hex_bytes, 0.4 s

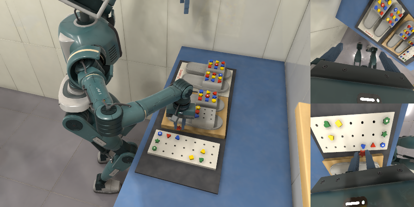R 89 862 740, -1 100 0, -99 -1 12, 19. L 134 589 1280, 0 100 0, 9 0 -100, 110. Base. Camera 971, -1 70 71, 100 1 0

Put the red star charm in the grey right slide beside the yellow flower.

4C956273680180F8C3DE8800800800800800800000800800800
